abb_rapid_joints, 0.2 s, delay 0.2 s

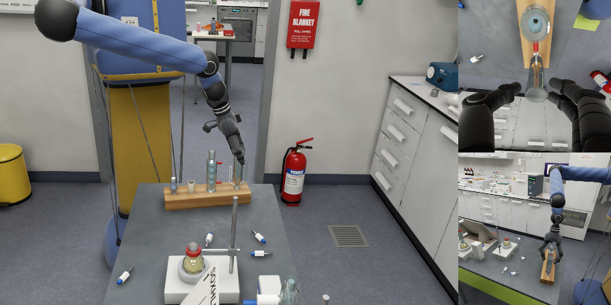R joints 93 10 -110 104 -50 -8 15, 664 238 196, 8 36 -93, -97 24 1, 51, tips 0 -37 177, 15 36 178, -15 36 178. Torso joints 813. Camera 1770 -252 838, -82 33 -47, 36 93 4
MoveAbsJ [92.7,9.5,-109.6,103.5,-49.7,-7.9,15.2], vmax, fine, tool0;
g_MoveTo 51.2;
Set_thumb [0.0,-37.3,176.9];
Set_index [15.2,36.4,177.8];
Set_middle [-15.2,36.4,177.8];
Set_torso [813.5];

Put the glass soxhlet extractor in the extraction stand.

g_MoveTo 35.2;
Set_thumb [0.0,-27.9,176.9];
Set_index [15.2,29.9,177.8];
Set_middle [-15.2,29.8,177.8];
